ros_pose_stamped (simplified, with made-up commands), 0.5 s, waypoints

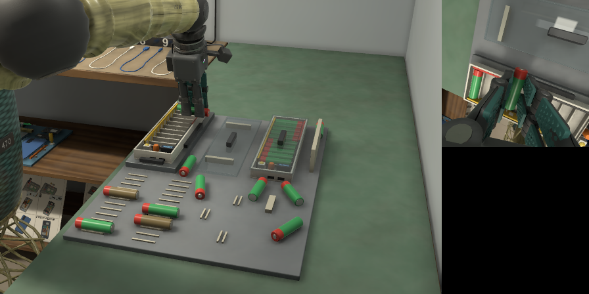R 550 204 84, -1 25 -97, 1 -97 -25, 18. Camera 879 -876 541, -22 87 -44, 97 25 1
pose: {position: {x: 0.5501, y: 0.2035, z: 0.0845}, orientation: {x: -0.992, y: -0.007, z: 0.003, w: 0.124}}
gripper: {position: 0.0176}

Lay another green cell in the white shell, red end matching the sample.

pose: {position: {x: 0.5116, y: 0.2643, z: 0.0745}, orientation: {x: -0.991, y: -0.002, z: 0.006, w: 0.133}}
gripper: {position: 0.0118}
